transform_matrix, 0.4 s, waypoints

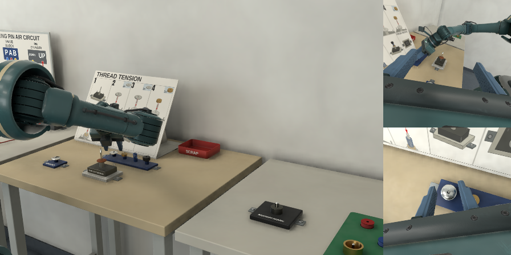R 587 -122 43, 61 17 -78, 28 -96 1, 42. L 456 165 242, -3 -100 -7, -100 2 6, 110. Base. Camera -757 -913 574, 90 33 -29, 34 -94 -1
right matrix: 0.743 0.281 0.608 0.587 0.223 -0.960 0.171 -0.122 0.631 0.008 -0.776 0.043; gripper: 0.042
left matrix: 0.057 -0.998 -0.028 0.456 -0.071 0.024 -0.997 0.165 0.996 0.059 -0.070 0.242; gripper: 0.110
base: 0.000 0.000 0.000

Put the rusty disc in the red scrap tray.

right matrix: 0.746 0.284 0.602 0.554 0.228 -0.959 0.170 -0.132 0.625 0.010 -0.780 0.114
